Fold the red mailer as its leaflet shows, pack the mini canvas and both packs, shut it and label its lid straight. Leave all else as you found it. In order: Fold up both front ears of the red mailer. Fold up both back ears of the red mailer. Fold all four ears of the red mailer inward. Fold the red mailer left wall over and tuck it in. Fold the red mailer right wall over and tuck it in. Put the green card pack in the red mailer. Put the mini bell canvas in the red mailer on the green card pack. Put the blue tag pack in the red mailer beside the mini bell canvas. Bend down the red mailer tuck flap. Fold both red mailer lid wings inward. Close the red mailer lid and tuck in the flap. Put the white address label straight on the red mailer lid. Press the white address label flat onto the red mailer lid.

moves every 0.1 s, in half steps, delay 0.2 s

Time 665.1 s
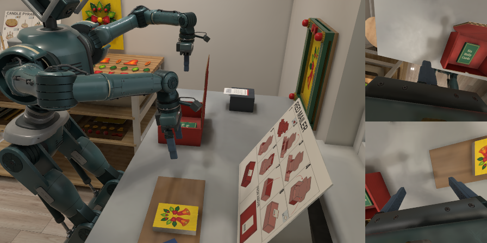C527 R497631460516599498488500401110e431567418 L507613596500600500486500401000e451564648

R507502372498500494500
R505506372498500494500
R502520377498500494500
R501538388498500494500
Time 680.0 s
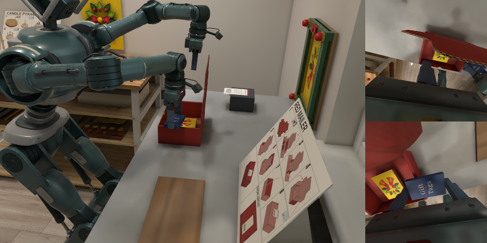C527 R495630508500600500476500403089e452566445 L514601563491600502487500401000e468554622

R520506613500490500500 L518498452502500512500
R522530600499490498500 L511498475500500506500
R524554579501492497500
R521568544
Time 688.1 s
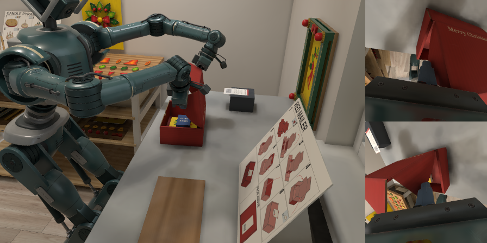C527 R501618511508582557490557419000e443576429 L509621570456587479499475403000e473568621

R474536504 L478542505496500455500
R478540503 L478542509502500461500
R480540502 L476542516512500471500
R486530488 L479536519517500482500
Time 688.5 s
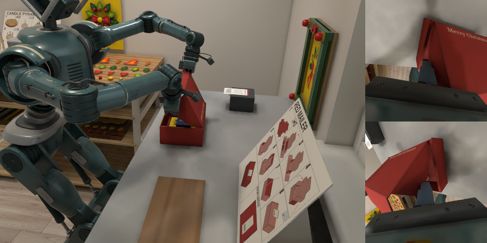C527 R495625511508582557490557419000e441578425 L504628571487596475490474404000e462567638

R491514467501500502540e481502479 L483528518520500491500
R493476460490516503540e479470480 L487522517520500498500
R489438468477536507540e484428490 L490518516517500501500
R489424487472550511540 L494514513513500500500
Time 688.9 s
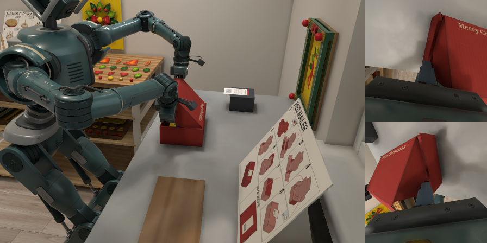C527 R492630507508582556488557418000e438581422 L500634574499599487487487402000e458567643

R493436504473556515540
R498454520476558516540
R499466530478560518540
R502472537481560519540
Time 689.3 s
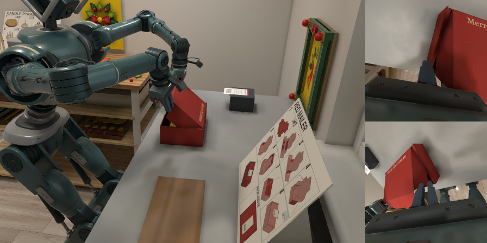C527 R490616505517592534454538420014e437565424 L499636576500600493486493401000e459567642

R501476542481560519540e534444584
R503480547484558522540e532452591
R502486552487558523540 Le503494495
R505492559488558527540
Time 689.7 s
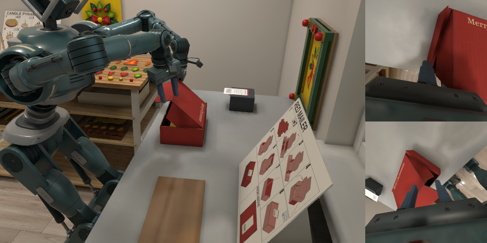C527 R490610513514598512419519444050e445553439 L499636576500600493486493401000e459567642

R505500568491556530537
R506504572494554533500
R506506572494554533500
R506514563496546527500
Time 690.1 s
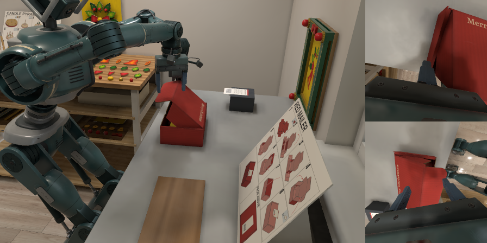C527 R491608527495600502402496481086e452549461 L499636576500600493486493401000e459566642

R505526547498534520500
R504522526499520511500
hold
hold
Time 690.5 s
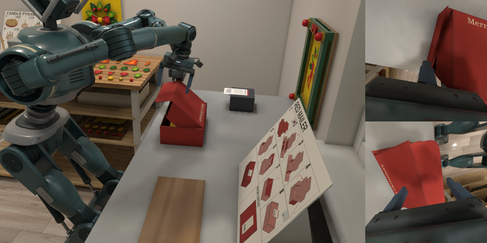C527 R492612539477597503403477511101e456555479 L499636576500600493486493401000e459566642

hold
hold
hold
R509518495
R514534491
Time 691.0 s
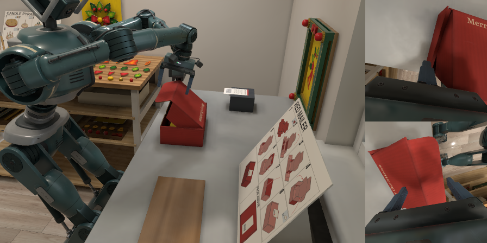C527 R492612539477597503404477513101e457557480 L499636576500600493486493401000e459566642

R511536494499500498500
R504526499498498494500 L507502502
R500516500 L528494503499498503500
R500506500499500498500 L556488503494498502500
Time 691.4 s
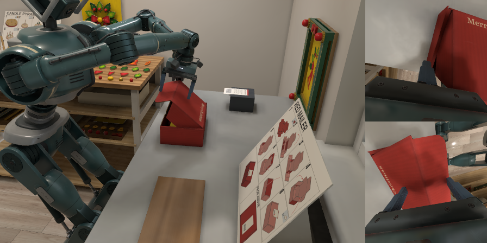C527 R494617538477597503403477513101e458559480 L499636576500600493486493401000e459566642

R500502500 L587494501490500501500
L608504501488500502500
L616514496484500503500e543520446
L613522486480500502500e547528436
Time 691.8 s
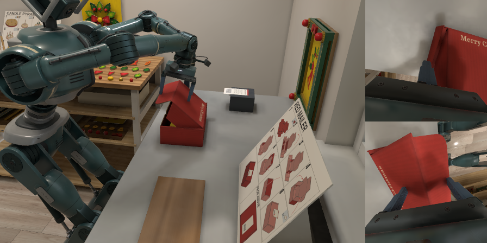C527 R494619538479598502403479512101e458560480 L510634576499599489487489401000e462567639

L598530464477500501500e545538431
R502502499501500496489 L573536439475500502500
R504508501498500482500 L526534412481500500500
R508516499495500466480 L486528399489498499500
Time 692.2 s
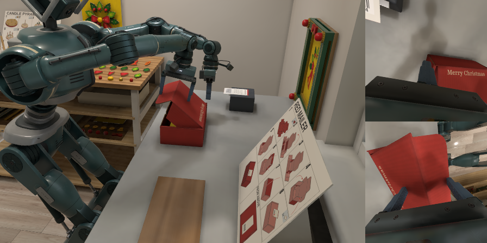C527 R494619538479598502403479512101e458560479 L533639573496597476488475404000e472573625

R508518499495500459500 L464516409
R510516499496498461486e486460488 L465510431e506494485
R512512498496498463500 L479506463e500488494
R512510498497500465490 L492502488e501498497
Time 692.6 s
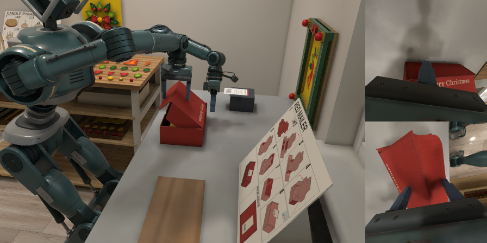C527 R495622538500600500401500513079e456555476 L533645554495594467488467406000e476579616

R514508498496500468488 Le499502503
R513510500496500470500
R506514500497500472500
R500518500498500473500
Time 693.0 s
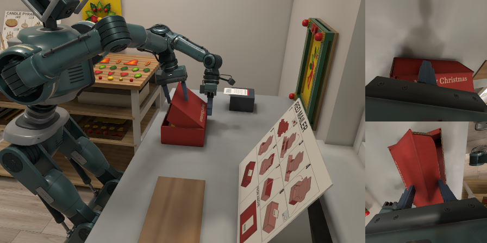C527 R498624538526597497404526512056e453547476 L530645549496594467488466407000e476578615

R494524500496498476500
R490528501498498480500
R490530501498500488500
R488530502499502503509 L500500500
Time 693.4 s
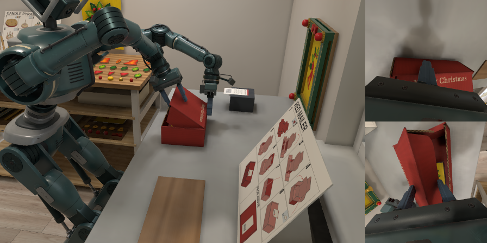C527 R498627538545589495411545511057e451543479 L530645549496594467488466407000e476578615

R485522501502502531500 L502490499
R482510502505502555523 L504478499
R479508500508500556500 L508464499
R475516502507498546515 L509458503498500501500
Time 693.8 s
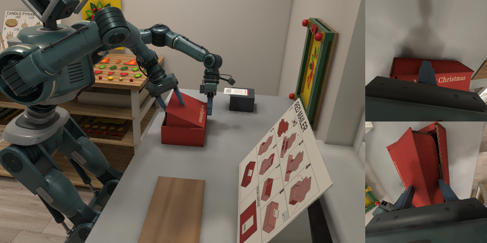C527 R495632538542591494410543511067e452545480 L530645549495594467488466407000e476577615

R476526504504500530500 L506458513494500500500
R482530504 L501462523492500501500
R486530502500500506500 L497468530490500501500
R490528501 L496474533490500501500e484492535
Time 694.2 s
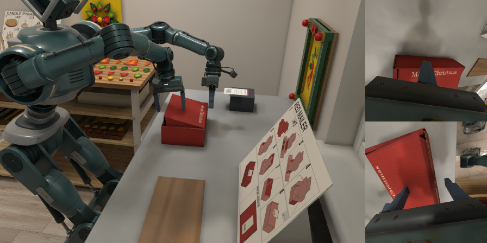C527 R491634538512599499401512513091e456554476 L531636550496594465488465407000e476575616

R494526500 L495482529490500501500
R496520501 L497488522
R498514501 L497494511496502501500
hold
